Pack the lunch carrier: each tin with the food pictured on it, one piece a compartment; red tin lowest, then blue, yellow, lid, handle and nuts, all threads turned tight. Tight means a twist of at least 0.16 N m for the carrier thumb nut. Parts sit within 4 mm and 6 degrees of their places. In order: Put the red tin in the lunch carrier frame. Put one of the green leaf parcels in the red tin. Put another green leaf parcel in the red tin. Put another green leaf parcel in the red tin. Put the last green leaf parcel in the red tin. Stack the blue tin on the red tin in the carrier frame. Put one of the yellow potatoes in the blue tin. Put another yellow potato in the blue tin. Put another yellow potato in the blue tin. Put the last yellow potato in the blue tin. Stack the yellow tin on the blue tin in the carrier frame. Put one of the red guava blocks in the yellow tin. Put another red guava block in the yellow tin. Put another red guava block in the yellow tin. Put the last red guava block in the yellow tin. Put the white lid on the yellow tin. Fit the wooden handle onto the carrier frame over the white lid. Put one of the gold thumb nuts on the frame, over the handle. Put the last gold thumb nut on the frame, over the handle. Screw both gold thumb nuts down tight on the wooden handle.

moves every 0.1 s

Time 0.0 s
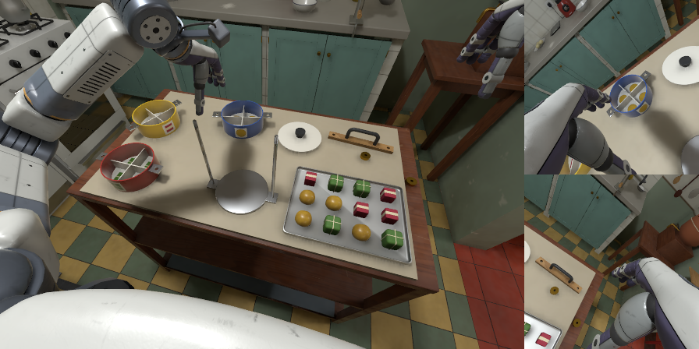C552 R590548345500600500527500596096t515488623i521606624m504606625r487607622l472604602e628541265 L468575368500600500473500404096t515512623i521394624m504394625r487393622l472396602e394566317 E516552

hold
R500497500 L500497500
R500490500e500491500 L500490500e500491500
R500482500e500482500 L500481500e500481500
R500475500e500476500 L500475500e500476500
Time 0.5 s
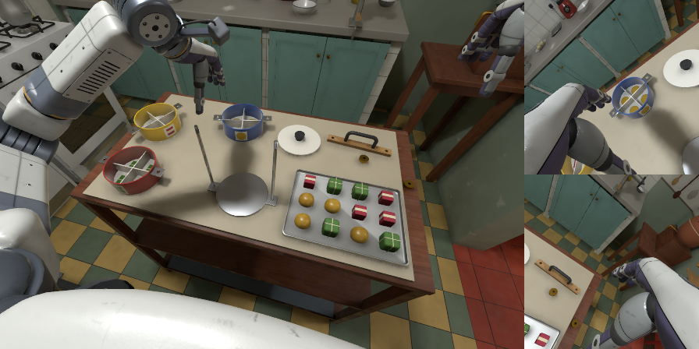C552 R590548345500600500527500596096t515488623i521606624m504606625r487607622l472604602e628542265 L468574368500600500473500404096t515512623i521394624m504394625r488393622l472396602e394568318 E516552

R500475499e500475500 L500475499e500476501
R500477500e499478501 L500477500e500478501
R500483500e500482500 L500483501e499482499
R500491501e501489499 Le499488498
L500498500
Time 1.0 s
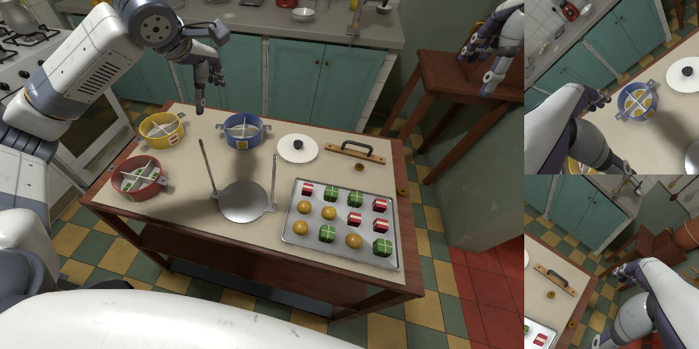C552 R590548345500600500527500596096t515488623i521606624m504606625r487607622l472604602e628541265 L468575368500600500473500404096t515512623i521394624m504394625r487393622l472396602e394567318 E516552

hold
R500500500
hold
hold
B500504500
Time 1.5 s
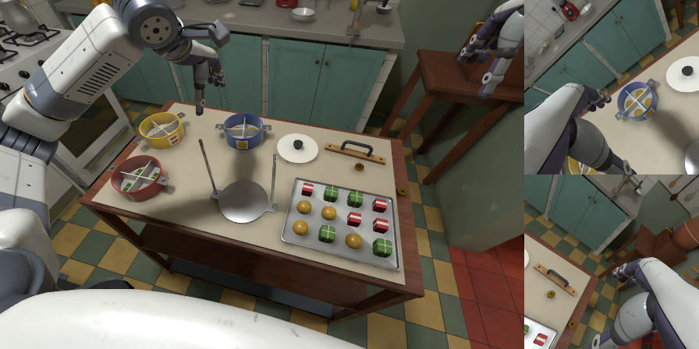C552 R590548345500600500527500596096t515488623i521606624m504606625r487607622l472604602e628541265 L468575368500600500473500404096t515512623i521394624m504394625r487393622l472396602e394566317 E516552

B500516501
B500533502
B499547503
B499552504
B500548504
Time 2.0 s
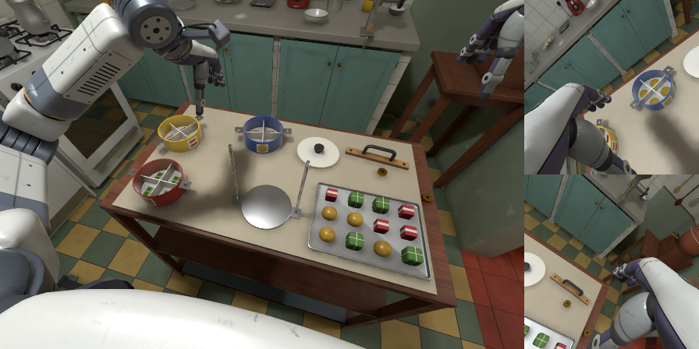C552 R590548345500600500527500596096t515488623i521606624m504606625r487607622l472604602e632541263 L468575368500600500473500404096t515512623i521394624m504394625r487393622l472396602e398566317 E516552

B500537503
B500520501
hold
hold
hold
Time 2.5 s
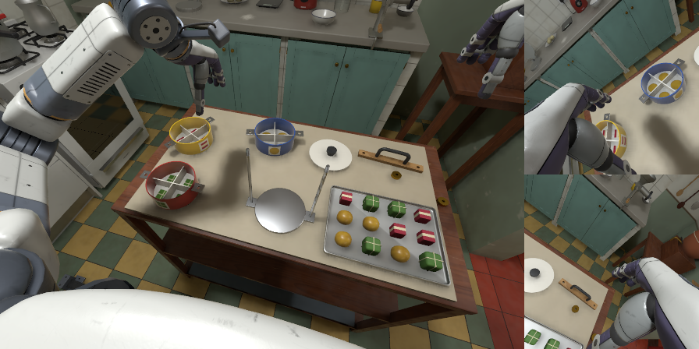C552 R590548345500600500527500596096t515488623i521606624m504606625r487607622l472604602e627541265 L468575368500600500473500404096t515512623i521394624m504394625r488393622l472396602e393566318 E516552

hold
hold
hold
hold
hold
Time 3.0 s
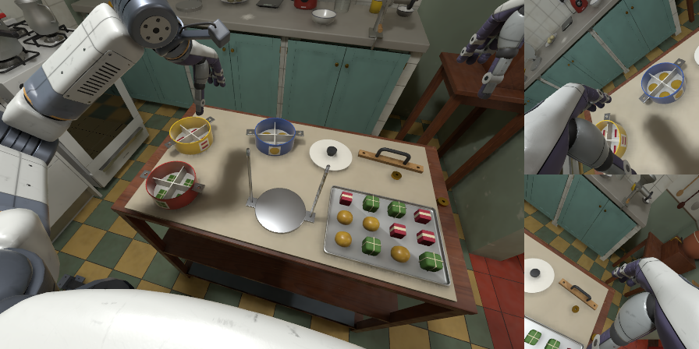C552 R590548345500600500527500596096t515488623i521606624m504606625r487607622l472604602e628541265 L468575368500600500473500404096t515512623i521394624m504394625r487393622l472396602e394566317 E516552

E497501
E483507
E468513
E462516
E471512
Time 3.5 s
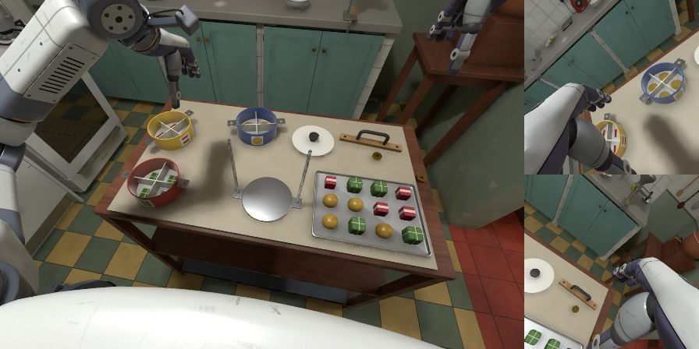C555 R576547356500600500516500599096t515488623i521606624m504606625r487607622l472604602e623540280 L453574365500600500485500401096t515512623i521394624m504394625r487393622l472396602e385566305 E509555

hold
hold
hold
hold
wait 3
Li499500500m500510500r500504501
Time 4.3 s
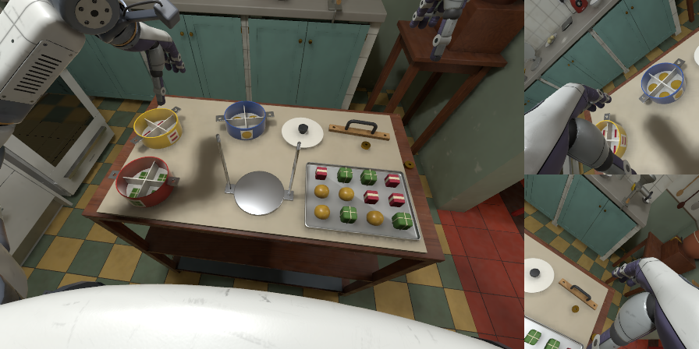C556 R571547359500600500512500599096t515488623i521606624m504606625r487607622l472604602e621540285 L448574363500600500488500401096t515512623i521394624m504394625r487393622l472396602e382565301 E507556

Li497500500m500534493r500524499l501512505
Li495500500m501555471r501558481l504543504
Li495500500m502549457r502560455l507563481
Lm502527461r503539450l506550456
Lm501508479r501511466l503523457
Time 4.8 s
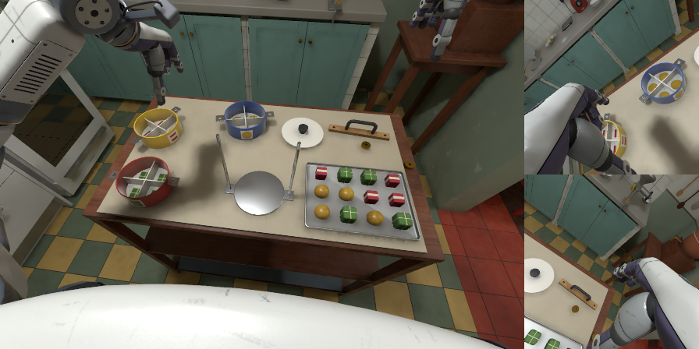C556 R571547359500600500512500599096t515488623i521606624m504606625r487607622l472604602e621540285 L448574363500600500488500401072t515512623i515395624m506455585r489460582l478459586e382565301 E507556

Lm500502493r501501488l500502475
Lm500501495r500500497l500500494
Lr500500498l501500498
Lr500499496l501499498
Ll501500498
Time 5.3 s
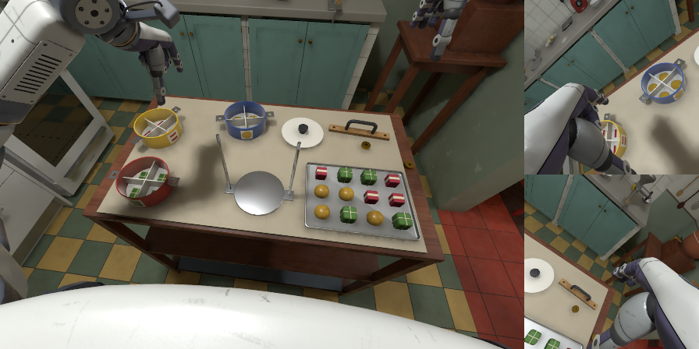C556 R571547359500600500512500599096t515488623i521606624m504606625r487607622l472604602e621540285 L448574363500600500488500401072t515512623i515395624m506457575r490460568l479462561e382565301 E507556

Ri499500500m500496500 Lr500500498l500500499
Ri497500500m500476497r500484501l500495502 Ll500500499
Ri496500500m501449480r500456492l502471507
Ri495500500m502445456r502438465l506442491
Rm502465456r503452448l507441463
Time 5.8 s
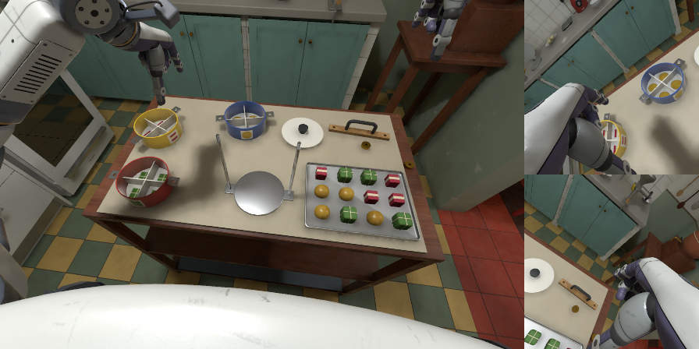C556 R571547359500600500512500599078t515488623i517605624m505556605r488562612l474573608e621540285 L448574363500600500488500401072t515512623i515395624m506457575r490460566l479461560e382565301 E507556

Rm501487473r502478457l505466455
Rl501492467
Rm500499495r500500495l500502487
Rr500500498l500501495
Rr500500498
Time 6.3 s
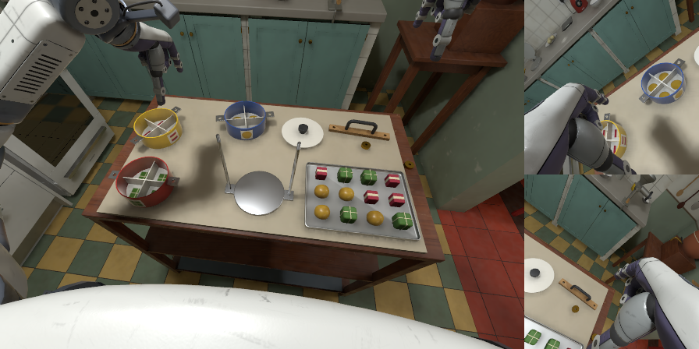C556 R571547359500600500512500599072t515488623i515605624m506544575r490540569l479539561e621540285 L448574363500600500488500401072t515512623i515395624m506457575r490460566l479461560e382565301 E507556

Rr500500498
Rr500500498
R499501500500499501500
R496502501500499502500
R494503501500498504500
R491504501500496506500e502502498
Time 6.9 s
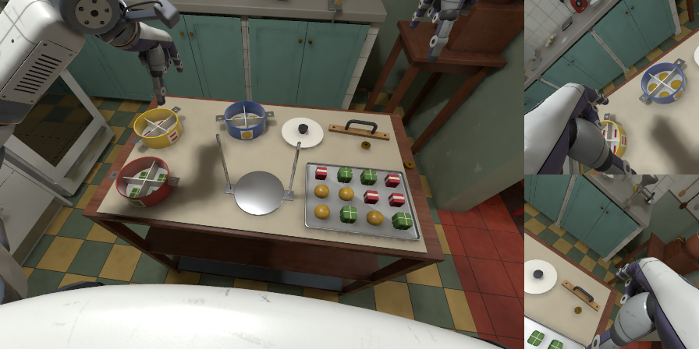C556 R570548359497600500511500599072t515488623i515605624m506544574r490540567l478539560e621541285 L448574363500600500488500401072t515512623i515395624m506457575r490460566l479461560e382565301 E507556

R489506501500495508500e504501495
R486507501500494509500e504502495
R483507501500494511500e505505494
R480505501501494514500e505505494
R478505500500493517500e506508493
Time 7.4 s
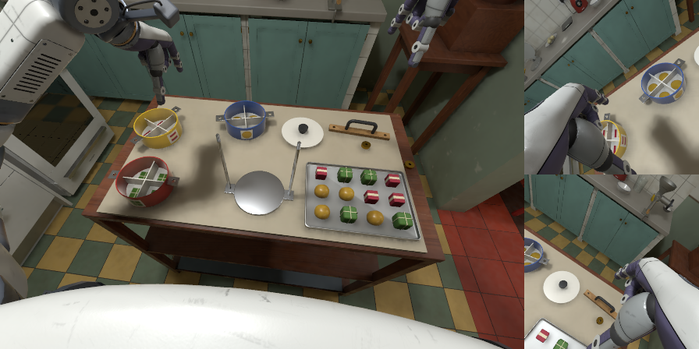C556 R561551360480598499500501600072t515488623i515605624m506544574r490540567l478539560e623542283 L448573363500600500488500401072t515512623i515395624m506457575r490460566l479461560e382565301 E507556

R477504498500493519500e505507494
R476502498500494521500e506507492
R475499497500495523500e507506490
R476495497500495525500e507508490
R477490498500496528500e508508488
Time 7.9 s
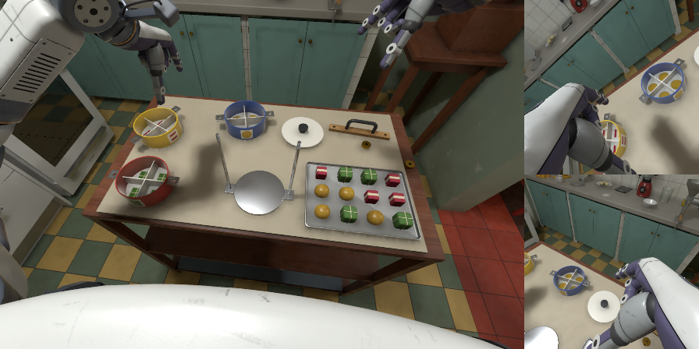C556 R548550358446584495490499599072t515488623i515605624m506544574r490540567l478539560e626545279 L448573363500600500488500401072t515512623i515395624m506457575r490460566l479461560e382565302 E507556

R480486499500498531500e507510490
R485483500499501532500e507509489
R490477503498504534500e507509488
R496474506496506536500e507507488
R501472508494508539500e507508487
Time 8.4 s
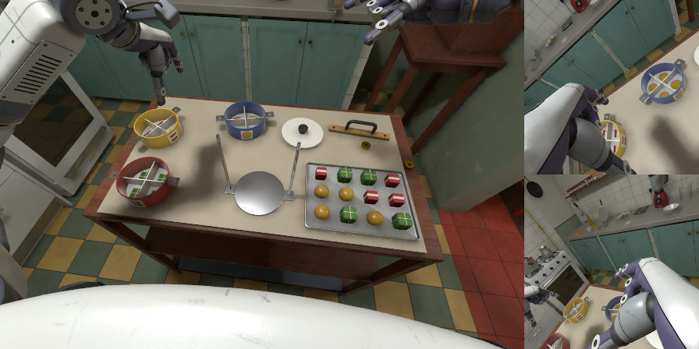C556 R539539359409541496494497600072t515488623i515605624m506544574r490540567l478539560e630550273 L448574363500600500488500401072t515512623i515395624m506457575r490460566l479461560e382565301 E507556

R507469511491510542500e505509490
R513468514487512546500e504510491
R519470516482513550500e502510494
R523474518477512554500e501511496
R525481518472509559500e499511500
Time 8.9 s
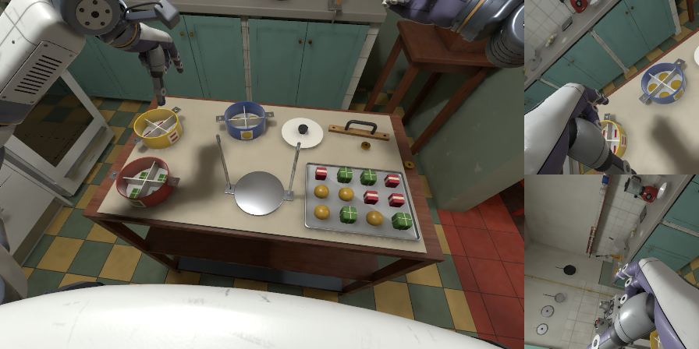C556 R546521367409462516507525597072t515488623i515605624m506544574r490540567l478539560e632555269 L448574363500600500488500401072t515512623i515395624m506457575r490460566l479461560e382566301 E507556

R525492519467506563500e496512505
R523505519464503565500e495512507
R519517517464501563500e494514508
R515527513465500562500e494512508
R511538509465500559500e494511507
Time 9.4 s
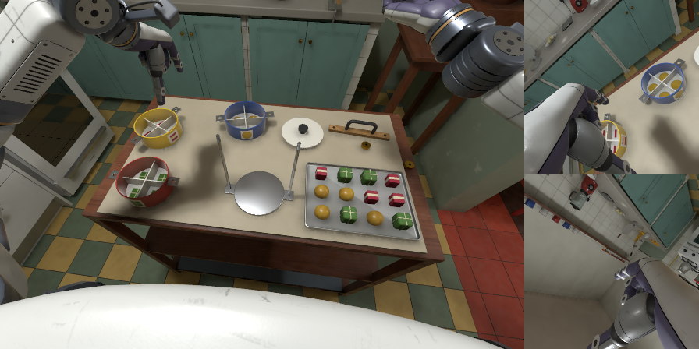C556 R560523377484423561458561567072t515488623i515605624m506544574r490540567l478539560e630561272 L448574363500600500488500401072t515512623i515395624m506457575r490460566l479461560e382565301 E507556

R508546505466501558500e495510506
R507552501466503555500e495512504
R505555496468505552500e497511501
R504557491468507551500e499506499
R505556487470509548500e501505496
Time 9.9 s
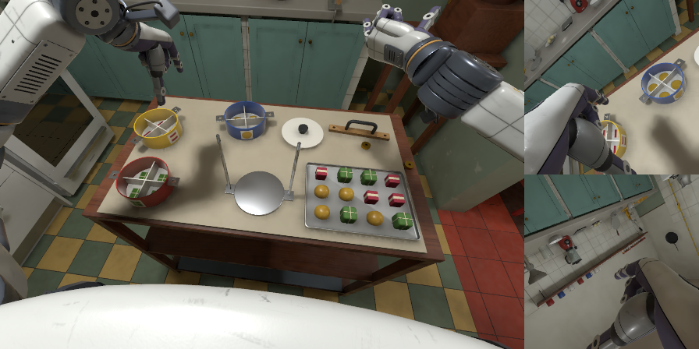C556 R566551378539484590414528542072t515488623i515605624m506544574r490540567l478539560e628566273 L448574363500600500488500401072t515512623i515395624m506457575r490460566l479461560e382565301 E507556

R506553484471511545500e503504493
R508550482473513543500e505502490
R508546480475515541500e506500489
R509541479477516538500e506502487
R510536479479517536500e507500485
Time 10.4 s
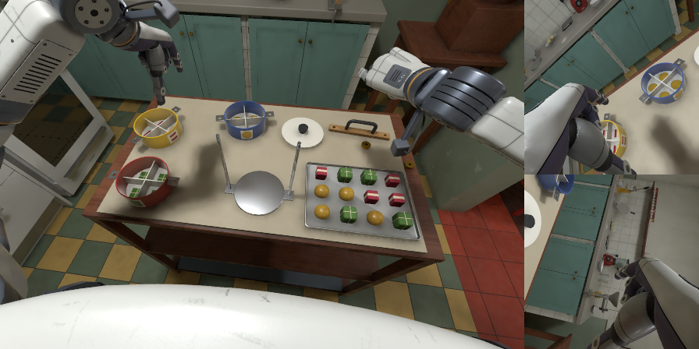C556 R569577369544551574418489557072t515488623i515605624m506544574r490540567l478539560e630567268 L448573363500600500488500401072t515512623i515395624m506457575r490460566l479461560e382565301 E507556

R511532480480518534500e507497485
R511528480481519531500e507496486
R511524481483519529500e506496486
R509521482485519527500e506496486
R509518484486519525500e506496486
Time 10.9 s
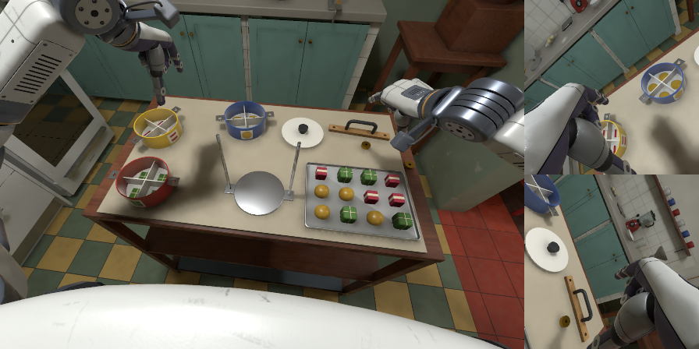C556 R574594357519591536457475587072t515488623i515605624m506544574r490540567l478539560e634566260 L448574363500600500488500401072t515512623i515395624m506457575r490460566l479461560e382565301 E507556

R508515485487518523500e505497487
R508512486488518521500e505497487
R507510487489516518500e504496489
R506508489491514515500e504496490
R505507490492513513500e503496492
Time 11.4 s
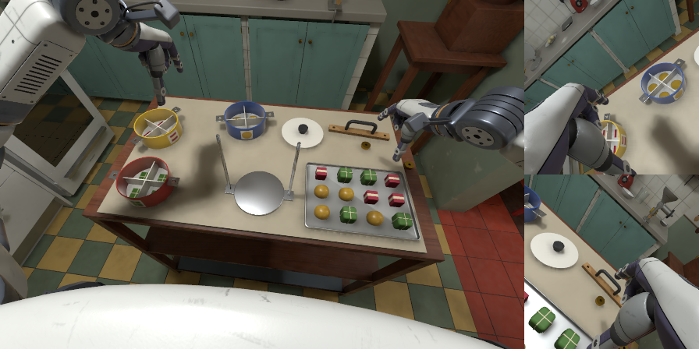C556 R577601349492599515492485598072t515488623i515605624m506544574r490540567l478539560e636564254 L448574363500600500488500401072t515512623i515395624m506457575r490460566l479461560e382565301 E507556

R504506492493512512500
R504504493494510510500
R503504495495508508500
R502503496496506506500
R501502497498504503500
